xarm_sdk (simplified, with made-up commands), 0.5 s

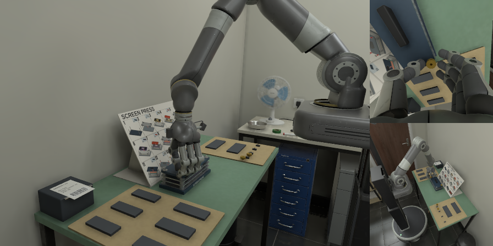R 503 205 99, 0 0 -100, -90 44 0, 29, tips 0 -27 176, 30 24 178, 0 25 178, -30 25 178. Base. Camera 89 968 481, 46 -85 -24, -88 -48 2
arm.set_servo_cartesian([502.7, 205.4, 99.1, -180.0, 0.0, -116.0])
arm.set_gripper_position(163)
arm.move_thumb(0.0, -27.3, 175.8)
arm.move_index(30.3, 24.5, 177.7)
arm.move_middle(0.0, 25.3, 178.1)
arm.move_ring(-30.3, 24.5, 178.2)
base.move(0.0, 0.0, 0.0)

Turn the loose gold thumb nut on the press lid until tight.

arm.set_servo_cartesian([502.7, 205.2, 99.2, -180.0, 0.0, -116.2])
arm.set_gripper_position(41)
arm.move_thumb(0.0, -17.9, 173.4)
arm.move_index(30.3, 19.5, 177.2)
arm.move_middle(0.0, 19.0, 176.7)
arm.move_ring(-30.3, 18.2, 176.8)
